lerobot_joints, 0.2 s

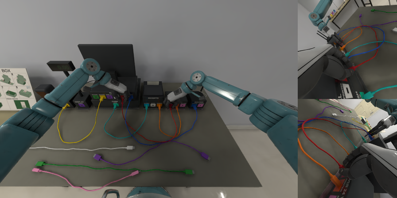R joints 75 33 -74 71 106 -66 -73, 546 -138 47, 11 3 -99, -15 99 2, 16, tips 19 34 124, 22 65 127, 5 63 126. L joints 65 31 -46 79 86 -86 -55, 536 150 110, 3 1 -100, 0 100 1, 6, tips 16 -37 124, 22 -57 125, 4 -58 125. Torso joints 311. Base. Head 0 46. Camera 148 0 518, 70 0 -72, 0 -100 0
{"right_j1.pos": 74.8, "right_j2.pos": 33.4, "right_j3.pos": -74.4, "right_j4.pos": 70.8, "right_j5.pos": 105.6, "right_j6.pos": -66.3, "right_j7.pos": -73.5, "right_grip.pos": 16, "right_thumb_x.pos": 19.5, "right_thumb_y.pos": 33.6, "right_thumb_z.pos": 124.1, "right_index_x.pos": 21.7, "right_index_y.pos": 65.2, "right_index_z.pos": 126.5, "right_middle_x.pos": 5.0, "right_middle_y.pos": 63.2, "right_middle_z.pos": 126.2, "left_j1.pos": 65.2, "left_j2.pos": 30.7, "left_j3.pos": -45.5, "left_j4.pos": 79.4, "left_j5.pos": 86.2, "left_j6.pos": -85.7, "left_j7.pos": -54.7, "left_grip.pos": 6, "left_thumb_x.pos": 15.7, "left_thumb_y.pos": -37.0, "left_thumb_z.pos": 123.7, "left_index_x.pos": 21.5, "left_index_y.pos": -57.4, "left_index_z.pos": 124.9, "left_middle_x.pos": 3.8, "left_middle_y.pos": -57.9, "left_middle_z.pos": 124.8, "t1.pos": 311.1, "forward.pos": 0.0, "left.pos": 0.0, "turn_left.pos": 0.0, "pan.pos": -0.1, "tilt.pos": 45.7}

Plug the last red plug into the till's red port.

{"right_j1.pos": 75.7, "right_j2.pos": 38.3, "right_j3.pos": -74.3, "right_j4.pos": 80.9, "right_j5.pos": 104.3, "right_j6.pos": -65.2, "right_j7.pos": -65.5, "right_grip.pos": 25, "right_thumb_x.pos": 16.4, "right_thumb_y.pos": 27.7, "right_thumb_z.pos": 124.1, "right_index_x.pos": 21.7, "right_index_y.pos": 67.6, "right_index_z.pos": 126.1, "right_middle_x.pos": 4.5, "right_middle_y.pos": 66.9, "right_middle_z.pos": 125.3, "left_j1.pos": 65.2, "left_j2.pos": 30.7, "left_j3.pos": -45.5, "left_j4.pos": 79.4, "left_j5.pos": 86.2, "left_j6.pos": -85.7, "left_j7.pos": -54.6, "left_grip.pos": 0, "left_thumb_x.pos": 17.2, "left_thumb_y.pos": -53.6, "left_thumb_z.pos": 117.2, "left_index_x.pos": 20.3, "left_index_y.pos": -47.4, "left_index_z.pos": 120.4, "left_middle_x.pos": 4.3, "left_middle_y.pos": -51.3, "left_middle_z.pos": 121.8, "t1.pos": 311.2, "forward.pos": 0.1, "left.pos": 0.0, "turn_left.pos": 0.0, "pan.pos": 0.0, "tilt.pos": 45.7}
